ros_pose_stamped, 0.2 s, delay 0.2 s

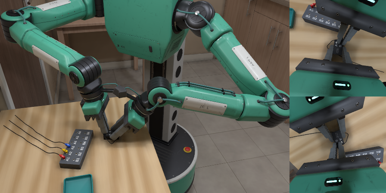R 515 126 31, -7 19 -98, 91 42 1, 6. L 504 157 20, 37 -56 -74, -82 -57 1, 29. Camera 994 575 578, -71 -44 -55, -53 85 1
right_pose: {position: {x: 0.5154, y: 0.1256, z: 0.0312}, orientation: {x: -0.535, y: -0.839, z: -0.059, w: 0.081}}
right_gripper: {position: 0.0059}
left_pose: {position: {x: 0.5040, y: 0.1568, z: 0.0205}, orientation: {x: 0.826, y: -0.433, z: 0.316, w: 0.171}}
left_gripper: {position: 0.0288}

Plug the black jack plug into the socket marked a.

right_pose: {position: {x: 0.5155, y: 0.1252, z: 0.0336}, orientation: {x: -0.535, y: -0.839, z: -0.058, w: 0.082}}
right_gripper: {position: 0.0000}
left_pose: {position: {x: 0.5040, y: 0.1563, z: 0.0108}, orientation: {x: 0.827, y: -0.432, z: 0.316, w: 0.170}}
left_gripper: {position: 0.0001}
